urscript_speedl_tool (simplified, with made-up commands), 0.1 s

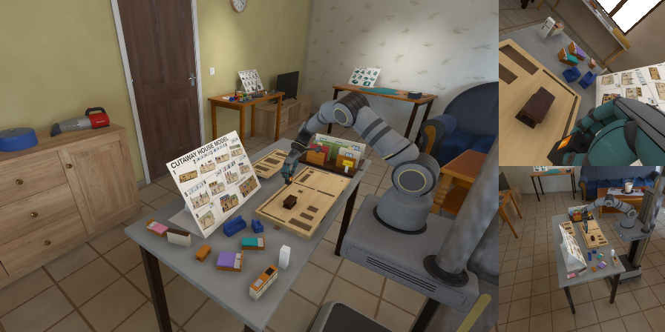R 187 539 960, -1 100 -1, -76 -2 -65, 17, tips 12 25 104, 20 54 105, 6 55 105. Base. Camera 637, 1 46 89, 100 -2 0

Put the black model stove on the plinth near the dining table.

speedl(in_tool([0.068, -0.107, 0.061, 0.01, 0.02, -0.49]), a=5)
rq_move(249)
set_thumb([0.000, 0.000, 0.000])
set_index([0.000, 0.000, 0.000])
set_middle([0.000, 0.000, 0.000])
set_base([0.000, 0.000, 0.00])
